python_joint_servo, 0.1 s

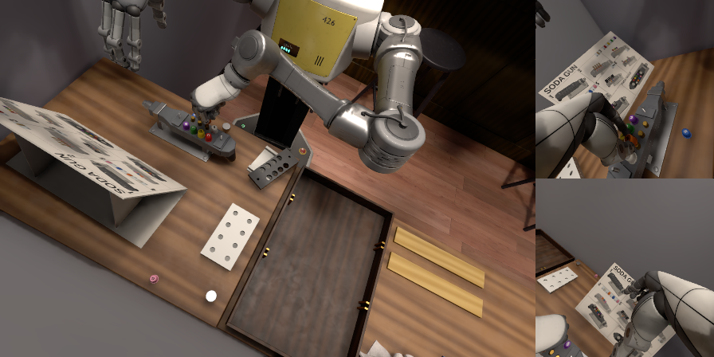R joints 89 80 -42 109 -91 98 -130, 514 -259 374, 0 0 -100, 100 0 0, 104, tips 9 -10 133, 25 112 135, 7 113 135, -11 113 131. L joints 93 26 -79 128 52 -76 85, 459 -167 140, 2 -2 -100, -74 67 -2, 4, tips 16 -35 134, 18 -61 135, 7 -48 68, -12 -47 60. Torso joints 655. Base. Camera 882 40 766, -46 1 -89, -34 92 19
right.servo_j([1.559, 1.405, -0.726, 1.908, -1.588, 1.717, -2.268])
right.gripper.move(0.104)
right.move_thumb(0.009, -0.010, 0.133)
right.move_index(0.025, 0.112, 0.135)
right.move_middle(0.007, 0.113, 0.135)
right.move_ring(-0.011, 0.113, 0.131)
left.servo_j([1.617, 0.455, -1.378, 2.226, 0.906, -1.332, 1.485])
left.gripper.move(0.004)
left.move_thumb(0.016, -0.035, 0.134)
left.move_index(0.018, -0.061, 0.135)
left.move_middle(0.007, -0.048, 0.068)
left.move_ring(-0.012, -0.047, 0.060)
torso.move(0.655)
base.move(0.000, 0.000, 0.000)

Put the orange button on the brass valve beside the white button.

left.servo_j([1.579, 0.455, -1.410, 2.242, 0.804, -1.330, 1.508])
left.gripper.move(0.000)
left.move_thumb(0.021, -0.067, 0.120)
left.move_index(0.023, -0.029, 0.119)
